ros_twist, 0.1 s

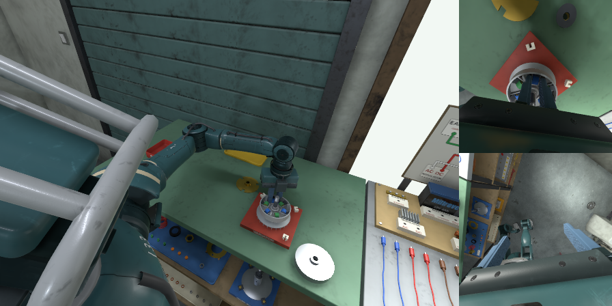R 384 -318 322, 0 0 -100, 0 -100 0, 110. L 469 326 74, 0 0 -100, 99 -16 0, 16. Base. Camera 202 -155 633, 17 80 -58, 98 -18 4

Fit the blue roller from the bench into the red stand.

right_twist: {linear: {x: 0.000, y: 0.000, z: 0.000}, angular: {x: 0.00, y: 0.00, z: 0.00}}
right_gripper: {position: 0.110}
left_twist: {linear: {x: 0.001, y: 0.000, z: 0.030}, angular: {x: 0.00, y: 0.00, z: 0.00}}
left_gripper: {position: 0.027}
cmd_vel: {linear: {x: 0.000, y: 0.000}, angular: {z: 0.00}}
